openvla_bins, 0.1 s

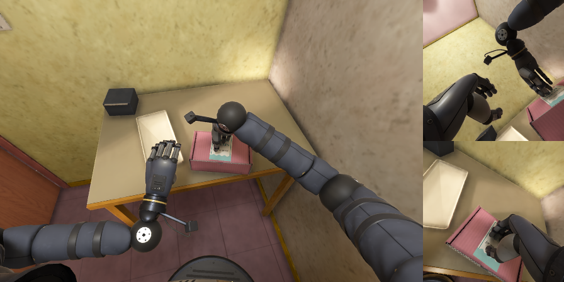R 15 12 674, -10 73 67, 0 -67 74, 21, tips 15 29 124, 21 65 125, 4 65 126, -12 66 121, -28 68 109. L -106 38 568, 7 -46 88, -16 87 47, 35, tips 15 -22 124, 21 -72 125, 4 -72 125, -13 -73 121, -27 -75 109. Base. Head 3 52. Camera 1442, 0 -61 -79

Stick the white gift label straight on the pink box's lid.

128 129 131 128 128 128 56 128 128 128 128 128 128 128 128 128 128 128 128 128 128 128 128 128 128 128 128 128 95 128 128 128 128 128 128 128 128 128 128 128 128 128 128 128 128 128 128 128 128
